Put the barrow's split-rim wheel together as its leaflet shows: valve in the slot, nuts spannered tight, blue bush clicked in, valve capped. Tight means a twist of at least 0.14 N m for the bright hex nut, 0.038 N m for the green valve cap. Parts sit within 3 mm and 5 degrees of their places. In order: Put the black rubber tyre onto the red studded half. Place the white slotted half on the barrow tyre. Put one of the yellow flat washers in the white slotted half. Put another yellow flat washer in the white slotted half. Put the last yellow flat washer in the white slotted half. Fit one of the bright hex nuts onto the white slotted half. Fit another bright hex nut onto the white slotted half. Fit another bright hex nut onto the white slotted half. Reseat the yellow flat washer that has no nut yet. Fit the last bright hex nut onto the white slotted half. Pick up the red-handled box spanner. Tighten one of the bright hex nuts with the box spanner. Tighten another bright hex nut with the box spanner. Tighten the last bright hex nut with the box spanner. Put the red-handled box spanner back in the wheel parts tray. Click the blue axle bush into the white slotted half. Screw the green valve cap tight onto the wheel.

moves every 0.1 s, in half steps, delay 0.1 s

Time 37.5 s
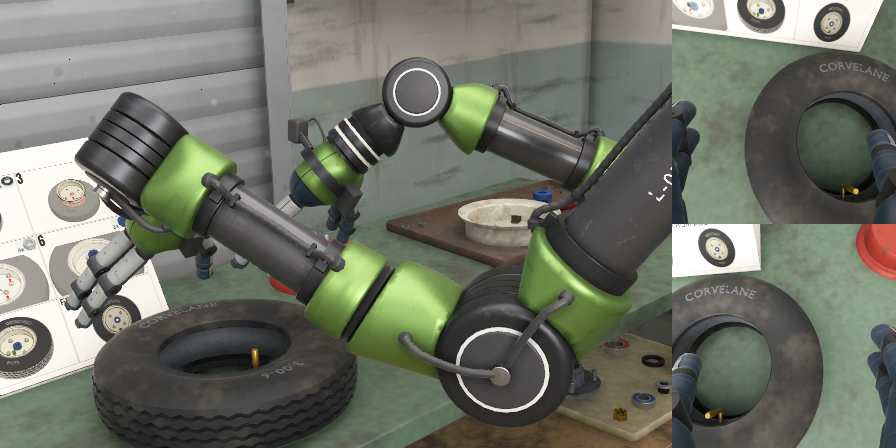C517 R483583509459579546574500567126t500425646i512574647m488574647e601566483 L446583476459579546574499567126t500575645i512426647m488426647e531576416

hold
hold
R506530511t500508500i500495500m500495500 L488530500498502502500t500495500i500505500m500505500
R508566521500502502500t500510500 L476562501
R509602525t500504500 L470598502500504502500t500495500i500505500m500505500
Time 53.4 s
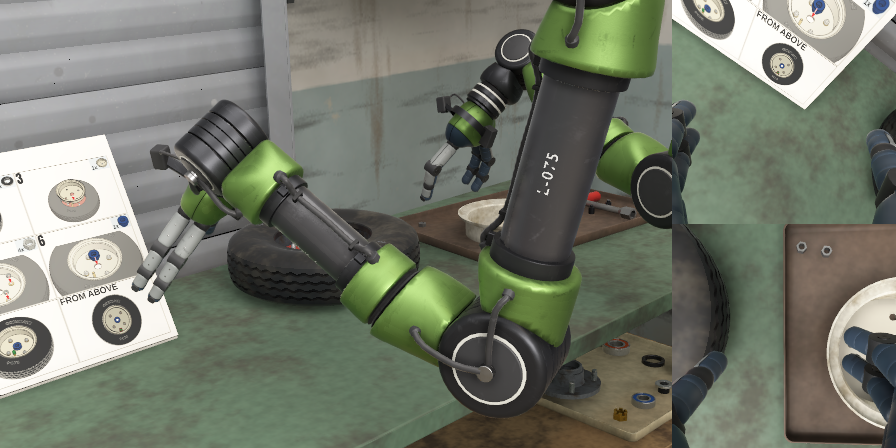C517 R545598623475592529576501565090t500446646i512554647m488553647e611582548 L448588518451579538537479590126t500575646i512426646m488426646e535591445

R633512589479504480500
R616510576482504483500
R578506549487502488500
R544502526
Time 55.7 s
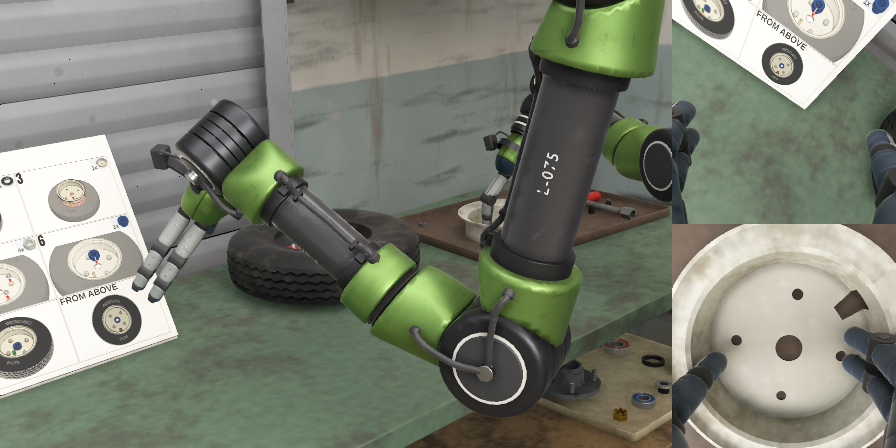C517 R569618639487598516579500562090t500446646i512554647m488553647e618577560 L448588518451579538537479590126t500575646i512426646m488426646e535591445

hold
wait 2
Rt500491500i500508500m500508500
Rt500485500i500514500m500515500
hold
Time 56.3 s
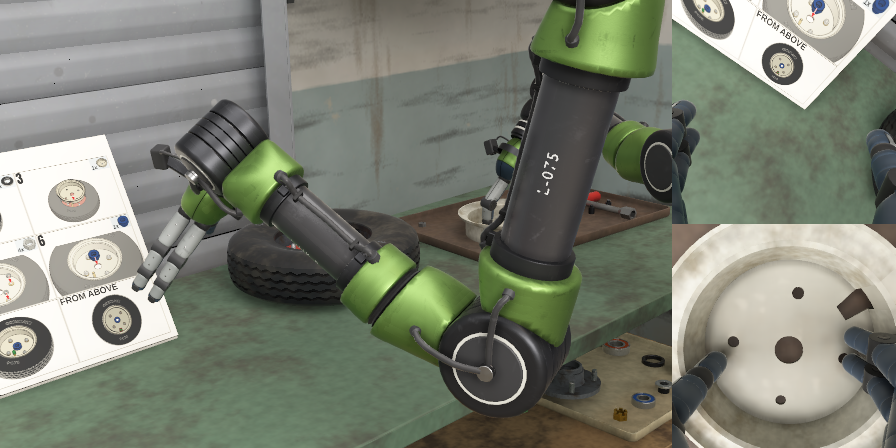C517 R569619639487598516579500562092t500445646i512554647m488554647e618577560 L448588518451579538537479590126t500575646i512426646m488426646e535591445

Rt500489499
R499500496t500489498i500503500m500509498
Rt500487497i500503499m500509497
Rt500486496i500504499m500510496
Rt500485495m500512496
Rt500483495i500505499m500513496
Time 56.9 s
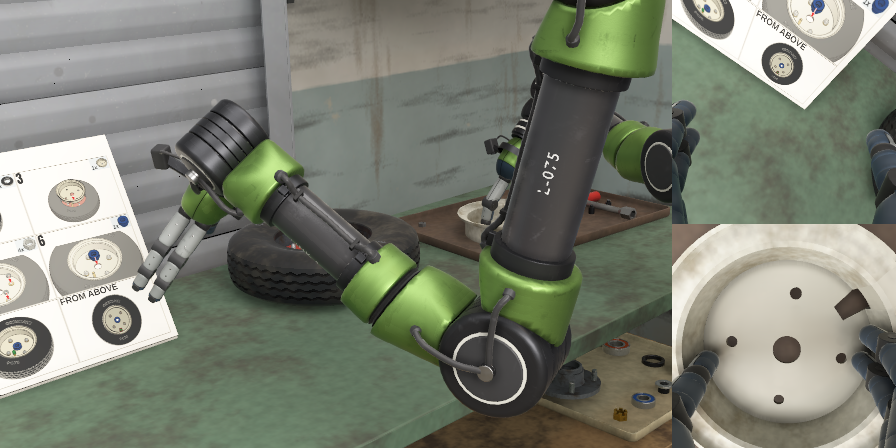C517 R570619639487598516579500562108t500439648i512565647m488562649e618577560 L448588518451579538537479590126t500575646i512426646m488426646e535591445

Rt500482493i500506498m500515495
R500500498500512500500t500480493m500516495
R498500498500536500500t500479492i500507498m500517494
R496500499500558500500t500478491i500508498m500518493
R498500498500572500500t500477491m500519493
R498500498500578500500t500475490i500509497m500520492
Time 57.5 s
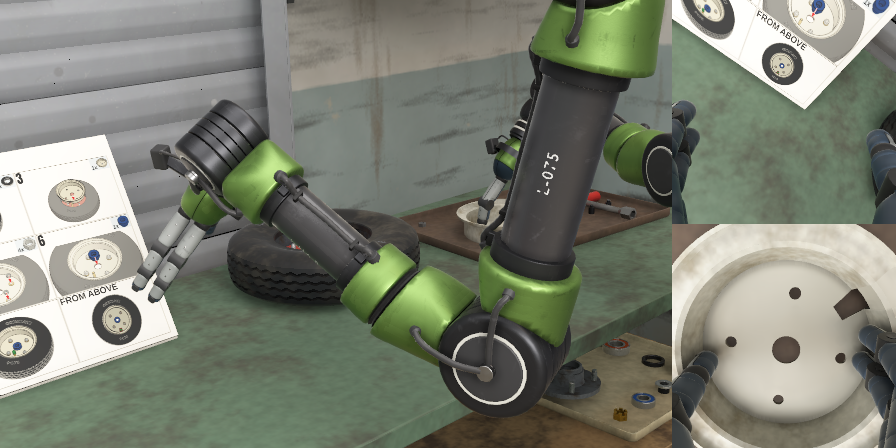C517 R569619640490598518587500550108t500438648i512565648m488562649e618578558 L448588518451579538537479590126t500575646i512426646m488426646e535591445

R498498498500580502500t500474489i500510497m500521491
R498498498502580502500t500473489i500511497m500522491
R498498498502580502500t500472488i500512496m500524490
R498498500502580502500t500471487i500513495m500526489
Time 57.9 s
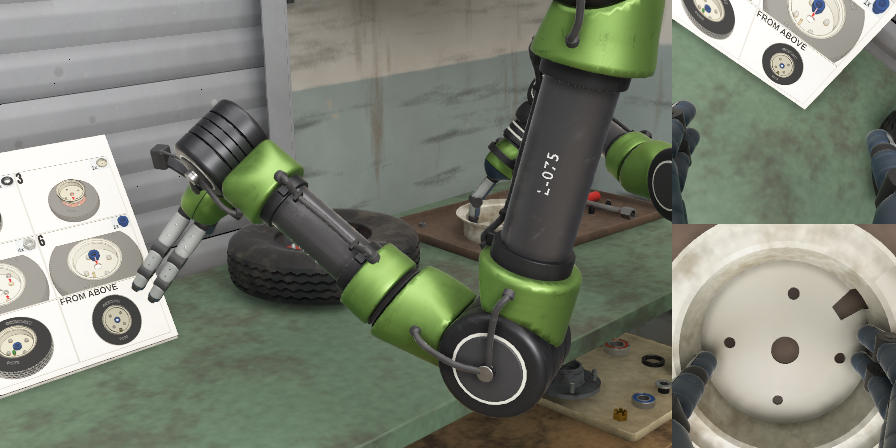C517 R569619640499598520600499510108t500437647i512564648m488561649e618582551 L448588518451579538537479590126t500575646i512426646m488426646e535591445

R498498500502580502500t500471487i500514495m500527489
R498500502502580502500t500470486i500515495m500528488
R498500500503580504500t500469485i500516494m500529487
R498500500503566504500t500467484m500530486
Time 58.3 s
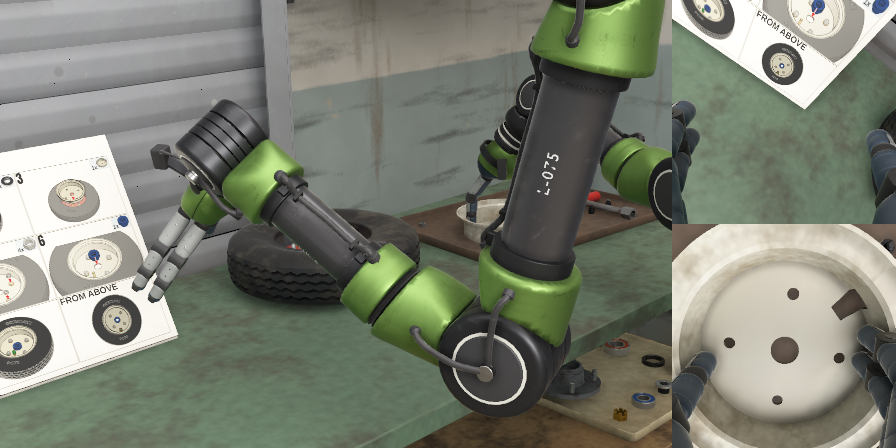C517 R569619640509598519594498467109t500437647i512564648m488562649e617583547 L448588518451579538537479590126t500575646i512426646m488426646e535591445

R498500498503544504500t500466484i500517494m500530486
Rt500466483m500531485
R500500498t500465483i500518493m500532485
Ri500519493m500533484
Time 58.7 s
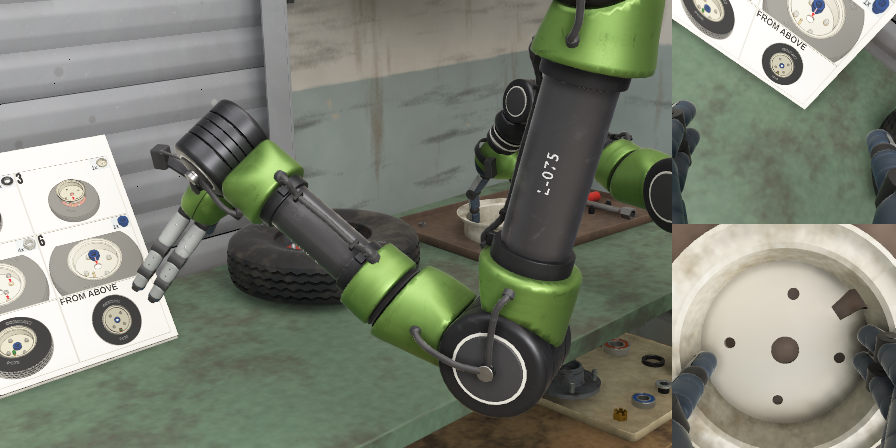C517 R569619640513598516581498441109t500437647i512564648m488562648e615583547 L448588518451579538537479590126t500575646i512426646m488426646e535591445

Rt500464483i500520493
Rt500483493i500507497m500516493
Rt500499498i500498499m500501498
Rt500509501i500491502m500494501
Rt500527500i500477502m500480501
